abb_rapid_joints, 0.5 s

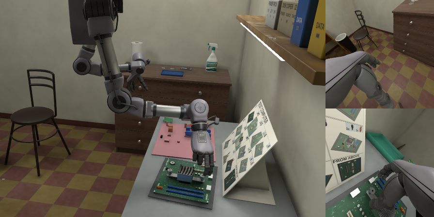R joints 7 9 78 -28 -84 89, 437 -444 94, 0 1 -100, 4 -100 -1, 67, tips 15 6 124, 24 88 125, 5 89 125, -11 40 66, -27 38 60. L joints -29 -2 123 -27 -100 139, 219 359 139, 38 3 -92, 69 -67 27, 96, tips 15 12 123, 26 -105 124, 5 -106 125, -16 -106 122, -40 -102 103. Torso joints 618. Base. Camera 143 -1356 713, 12 92 -38, 99 -11 4
T_ROB_R: MoveAbsJ [7.0,9.1,78.4,-27.8,-84.0,89.1], vmax, fine, tool0;
T_ROB_R: g_MoveTo 67.3;
T_ROB_R: Set_thumb [15.0,6.2,124.2];
T_ROB_R: Set_index [24.2,87.6,125.5];
T_ROB_R: Set_middle [5.0,89.4,125.1];
T_ROB_R: Set_ring [-11.3,40.2,65.9];
T_ROB_R: Set_little [-27.0,37.6,59.6];
T_ROB_L: MoveAbsJ [-29.0,-1.8,123.1,-27.1,-99.6,139.5], vmax, fine, tool0;
T_ROB_L: g_MoveTo 96.0;
T_ROB_L: Set_thumb [15.0,12.0,123.1];
T_ROB_L: Set_index [25.9,-105.4,124.4];
T_ROB_L: Set_middle [5.0,-106.2,125.3];
T_ROB_L: Set_ring [-16.1,-106.4,121.7];
T_ROB_L: Set_little [-39.7,-102.0,103.2];
Set_torso [617.6];
Set_base [0.0,0.0,0.0];

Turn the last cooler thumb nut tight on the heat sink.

T_ROB_R: MoveAbsJ [-5.0,16.6,91.3,-11.8,-61.1,52.2], vmax, fine, tool0;
T_ROB_R: g_MoveTo 30.2;
T_ROB_R: Set_thumb [15.0,24.9,124.3];
T_ROB_R: Set_index [22.5,69.7,125.6];
T_ROB_R: Set_middle [5.0,71.5,125.2];
T_ROB_R: Set_ring [-11.5,40.2,65.3];
T_ROB_R: Set_little [-27.3,37.7,58.9];
